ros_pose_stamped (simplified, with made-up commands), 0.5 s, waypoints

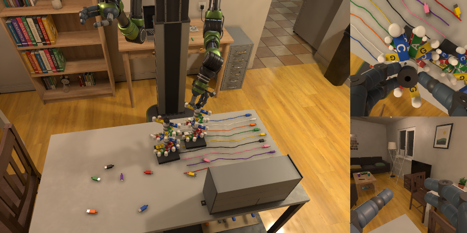R 569 -439 1457, 81 -58 -3, -57 -81 14, 44, tips 0 -31 146, 12 30 147, -12 30 146. L 661 -5 1044, 0 1 -100, 53 -85 -1, 21, tips 0 20 145, 12 -18 146, -12 -18 146. Base. Camera 1475 -297 1837, -68 15 -72, 19 98 2
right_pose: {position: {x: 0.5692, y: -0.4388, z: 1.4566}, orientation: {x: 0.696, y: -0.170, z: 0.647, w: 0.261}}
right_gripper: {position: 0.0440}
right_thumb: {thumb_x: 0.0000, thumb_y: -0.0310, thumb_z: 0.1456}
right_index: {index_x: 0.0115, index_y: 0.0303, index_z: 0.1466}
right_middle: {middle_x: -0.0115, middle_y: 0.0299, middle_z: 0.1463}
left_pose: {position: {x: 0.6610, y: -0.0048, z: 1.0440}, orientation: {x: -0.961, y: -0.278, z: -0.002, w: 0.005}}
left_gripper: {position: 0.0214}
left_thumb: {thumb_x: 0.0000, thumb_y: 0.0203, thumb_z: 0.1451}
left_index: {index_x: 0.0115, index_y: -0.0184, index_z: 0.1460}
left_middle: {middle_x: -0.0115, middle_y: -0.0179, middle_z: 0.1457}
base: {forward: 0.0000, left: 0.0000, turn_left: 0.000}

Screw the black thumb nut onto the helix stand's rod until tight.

right_pose: {position: {x: 0.5692, y: -0.4381, z: 1.4568}, orientation: {x: 0.696, y: -0.170, z: 0.647, w: 0.261}}
right_gripper: {position: 0.0442}
right_thumb: {thumb_x: 0.0000, thumb_y: -0.0312, thumb_z: 0.1458}
right_index: {index_x: 0.0115, index_y: 0.0305, index_z: 0.1466}
right_middle: {middle_x: -0.0115, middle_y: 0.0297, middle_z: 0.1462}
left_pose: {position: {x: 0.6611, y: -0.0042, z: 1.0439}, orientation: {x: -0.948, y: 0.317, z: 0.001, w: 0.002}}
left_gripper: {position: 0.0065}
left_thumb: {thumb_x: 0.0000, thumb_y: 0.0125, thumb_z: 0.1428}
left_index: {index_x: 0.0115, index_y: -0.0145, index_z: 0.1450}
left_middle: {middle_x: -0.0115, middle_y: -0.0140, middle_z: 0.1447}
base: {forward: 0.0000, left: 0.0001, turn_left: 0.000}
